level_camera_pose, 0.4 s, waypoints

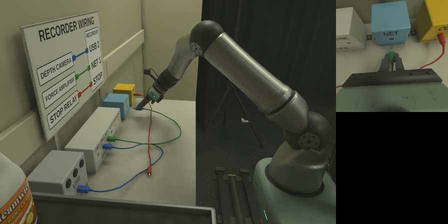R -121 483 1050, -68 73 7, 10 0 99, 16. Base. Camera 537, 1 44 90, 100 -2 0
R470621513432573507510500599016 B500500500

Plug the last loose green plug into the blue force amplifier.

R469621513432573507511500599000
